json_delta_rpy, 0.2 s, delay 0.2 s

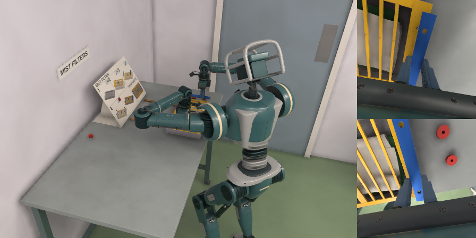R 543 -68 84, 0 -1 -100, 71 -71 1, 21. L 325 195 79, -1 1 -100, -71 70 1, 21. Base. Camera -978 972 1171, 71 -41 -57, -48 -88 2

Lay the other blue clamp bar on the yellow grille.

{"right": {"position": {"x": -1.2, "y": 2.2, "z": -3.1}, "grip": 0.11}, "left": {"position": {"x": 2.7, "y": -1.7, "z": -1.1}, "rotation": {"roll": 0.0, "pitch": -0.4, "yaw": -0.5}, "grip": 0.11}}
